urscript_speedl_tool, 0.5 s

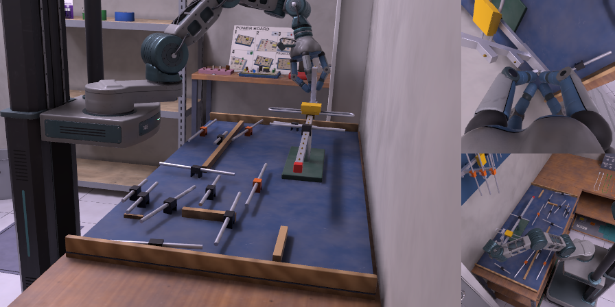R 271 272 1638, 19 91 -37, 28 31 91, 14, tips 0 -17 157, 16 0 157, 0 16 156, -16 0 156. Base. Camera 445, 1 29 96, 100 -3 0

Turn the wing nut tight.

speedl(in_tool([0.000, 0.001, 0.045, 0.00, 0.00, -0.55]), a=5)
rq_move(235)
set_thumb([0.000, 0.002, 0.000])
set_index([0.000, 0.000, 0.000])
set_middle([0.000, -0.001, -0.001])
set_ring([0.000, 0.000, 0.000])
set_base([0.000, 0.000, 0.002])
